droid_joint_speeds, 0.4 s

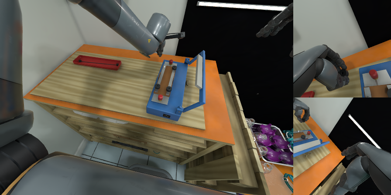R joints 47 92 -10 117 95 -85 28, 522 -305 320, 0 0 -100, 97 26 0, 96, tips 17 -13 122, 29 106 123, 6 107 125, -18 107 121. L joints 137 35 -144 104 69 -32 124, 683 52 154, 21 -7 -98, -95 -24 -18, 16, tips 17 -29 123, 25 -62 124, 6 -62 124, -13 -42 57. Torso joints 594. Base. Camera 123 13 481, 59 12 -80, 19 -98 0

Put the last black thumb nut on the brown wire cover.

[-0.04, 0.02, 0.03, 0.00, 0.02, 0.02, -0.01, 0.00, 0.000, 0.000, 0.000, 0.000, 0.000, 0.000, 0.000, 0.000, 0.000, 0.000, 0.000, 0.000, -0.28, -0.14, 0.64, -0.38, 0.87, -1.10, -0.11, 0.98, 0.000, 0.000, 0.000, 0.000, 0.000, 0.000, 0.000, 0.000, 0.000, 0.000, 0.000, 0.000, 0.001, 0.000, 0.000, 0.000]
